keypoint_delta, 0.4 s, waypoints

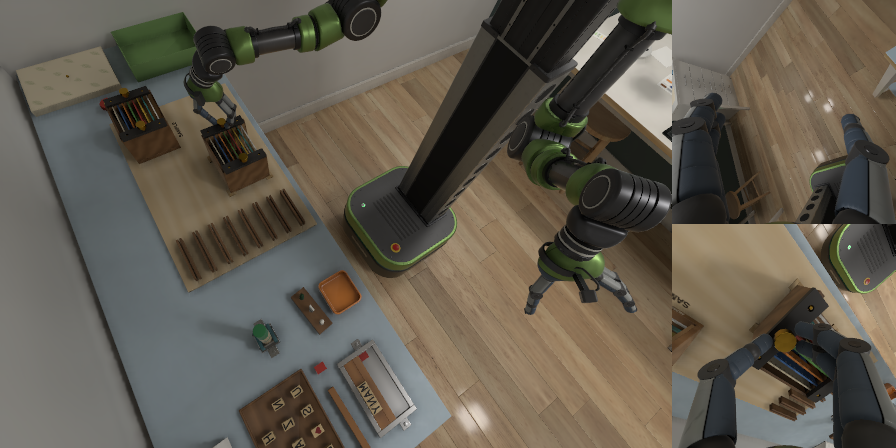R -258 765 658, 14 99 -1, 98 -14 -11, 25, tips 0 -22 145, 12 20 146, -12 20 146. L 494 568 116, 52 71 -46, -81 59 0, 126, tips 0 75 145, 12 -74 147, -12 -74 147. Base. Camera 917, 9 91 41, 100 -9 0

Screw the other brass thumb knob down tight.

R500500500521498497480503502t500501500i500492500m500493500 L500500500 B500500500
